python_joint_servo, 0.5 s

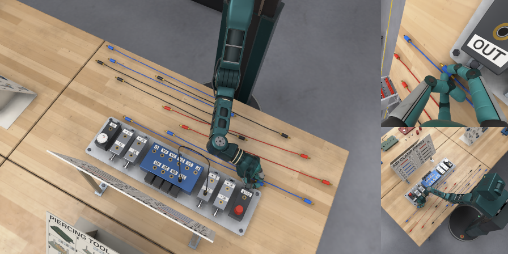R joints -18 28 61 78 -73 93, 511 336 23, 0 62 -79, 0 -79 -62, 19, tips 0 29 106, 13 7 153, -9 5 151. Torso joints 670. Base. Camera 975 245 1233, -40 -19 -90, -46 89 2
arm.servo_j([-0.308, 0.492, 1.065, 1.355, -1.272, 1.623])
arm.gripper.move(0.019)
arm.move_thumb(0.000, 0.029, 0.106)
arm.move_index(0.013, 0.007, 0.153)
arm.move_middle(-0.009, 0.005, 0.151)
torso.move(0.670)
base.move(0.000, 0.000, 0.000)

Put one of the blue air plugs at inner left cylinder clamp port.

arm.servo_j([-0.280, 0.473, 1.300, 1.269, -1.370, 1.802])
arm.gripper.move(0.004)
arm.move_index(-0.001, -0.001, 0.145)
arm.move_middle(0.006, -0.003, 0.142)
